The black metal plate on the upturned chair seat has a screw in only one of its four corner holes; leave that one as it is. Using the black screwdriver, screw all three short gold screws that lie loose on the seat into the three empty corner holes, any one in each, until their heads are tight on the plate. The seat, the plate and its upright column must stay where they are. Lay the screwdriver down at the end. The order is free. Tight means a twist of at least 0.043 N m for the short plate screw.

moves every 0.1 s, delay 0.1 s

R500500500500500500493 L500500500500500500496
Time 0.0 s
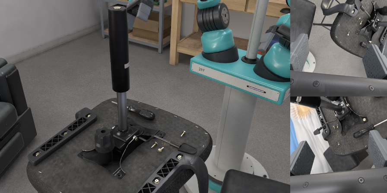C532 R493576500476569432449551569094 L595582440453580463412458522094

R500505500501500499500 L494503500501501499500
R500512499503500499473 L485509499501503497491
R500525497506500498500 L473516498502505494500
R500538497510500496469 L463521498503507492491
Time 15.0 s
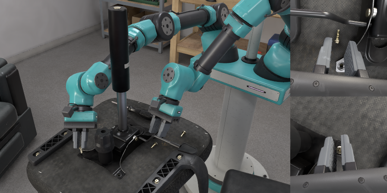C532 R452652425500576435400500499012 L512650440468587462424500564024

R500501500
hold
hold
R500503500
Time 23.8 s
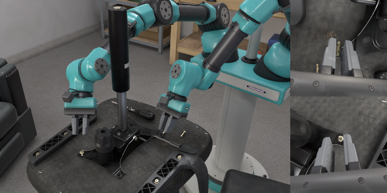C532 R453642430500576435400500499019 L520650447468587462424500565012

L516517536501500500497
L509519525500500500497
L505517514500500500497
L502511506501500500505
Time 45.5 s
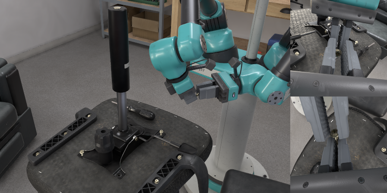C532 R540623452544588518521509403004 L544616451403512480479491597013

hold
L500500500500500500496
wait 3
R500500500500500500514
R498499500 L501500499
R490497500499497500500 L503496497500501500500
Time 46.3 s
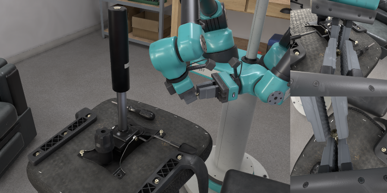C532 R540623452544588518521509403008 L544616451403512480479491597012

R480495501498492501507 L501492493502504501500
R473498508494479502500 L484498485504514503500
R469503517490465504506 L465509478506523502500
R469509523489459505500 L456517475506525497500
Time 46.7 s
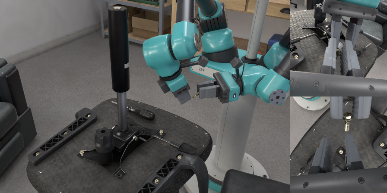C532 R533622453540589520536505407024 L542614448401510490489488599012

R471510526488457505505 L455519475504524492500
R474512527488458505500 L456519475501521487500
R474512527489458505506 L457520473498517482500
R474513527489457505500 L456521472496512478500
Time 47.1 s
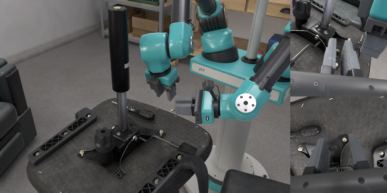C532 R520626464519595522584496445035 L523622437405519527523480595012

R475512526488457505504 L456521472494507476500
R475511526488457505500 L456521470492501474500
R474512526488457504500 L456522469490496474500
R476513525488458504500 L456521468488490476500
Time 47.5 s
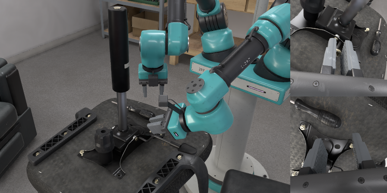C532 R508632475501599512600499508045 L505631424422552535528478593012

R477515523488458505500 L456522468486485478500
R479519520488458505500 L460526469485481481500
R481522516489461504500 L464531473485480485500
R488524509493475503500 L477530482489485491500
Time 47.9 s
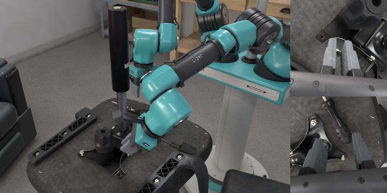C532 R498639485493599491575511565045 L487641410440580510503490599012

R494525502 L490528493495491495500
R498517499 L498518497498496498500
hold
R500500500500500500500
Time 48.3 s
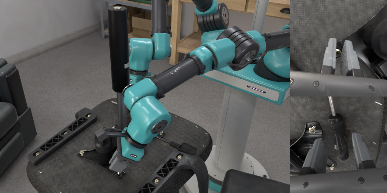C532 R495648487494598483558517579045 L481652405448585493487500599012

hold
hold
L502503501
L503504502
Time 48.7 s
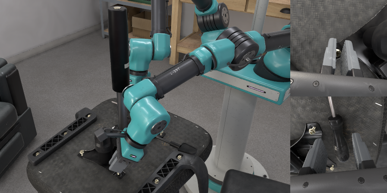C532 R495648487494598483558517579045 L480652405448585493487501599012

hold
hold
L500501500
hold
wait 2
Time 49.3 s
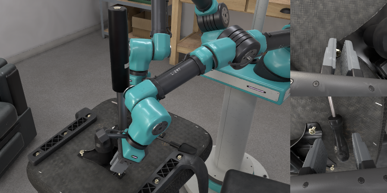C532 R495648487494598483558517579045 L481653405448585492487501599012

hold
L500501500
L500503500
L500504500
L500505500
L500506500
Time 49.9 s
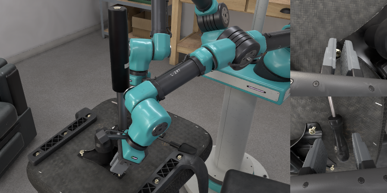C532 R495648487494598483558517579045 L481654405448585492487501599012

L500504500
L499501500500500500497
hold
L499501500500500500497
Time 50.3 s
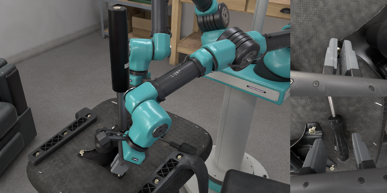C532 R495648487494598483558517579045 L481655405448585493487500599008

hold
hold
hold
L500500500
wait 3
L500500500500500500510
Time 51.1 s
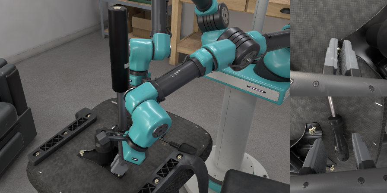C532 R495648487494598483558517579045 L481655405448585493487500599008

hold
hold
hold
R500501500500500500491 L500499500
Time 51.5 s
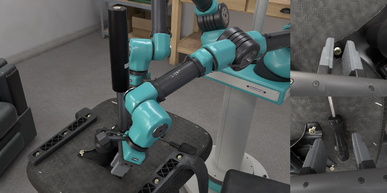C532 R495648487494598483558517579045 L481655405448585493487500599018

R499507499500498500500 L502491501
R498514499500496500500 L504480501
R498515499500496500500 L506473501
R498513499500496500497 L507473501
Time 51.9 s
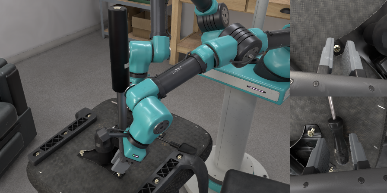C532 R494651487494598483556517581036 L482651405448585493487500599018

R499511499 L506479501
R499511498 L504486501
R500510498 L502493500
R500508499
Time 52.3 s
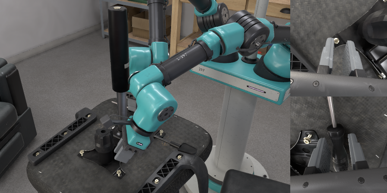C532 R494657486495598483553517583033 L485641406448585493487500599018

L500500500
hold
hold
R500500500500500500467
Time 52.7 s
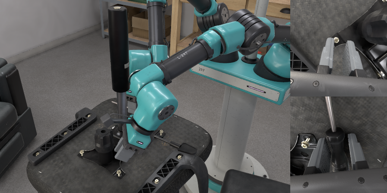C532 R494659486495598483553517583033 L485641406448585493487500599018

hold
hold
hold
hold
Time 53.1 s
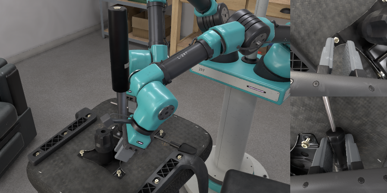C532 R494659486495598483553517583024 L485641406448585493487500599018

hold
R500489500 L499501501
R500477499 L500500502500501500504
R502471497498500496500 L504494507498505502500
R503471494496499492500 L511486513497510503508
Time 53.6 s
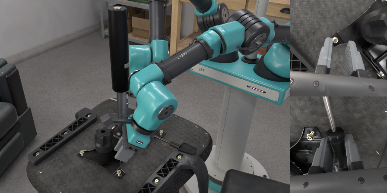C532 R494653486495598483553517583024 L485641407448585493488501599022

R505471489495499489500 L518478522495516504500
R507471485494498486500 L523473528494521506509
R510471479492498483500 L524471530493523507500
R512469472490498480500 L525471529494522506508
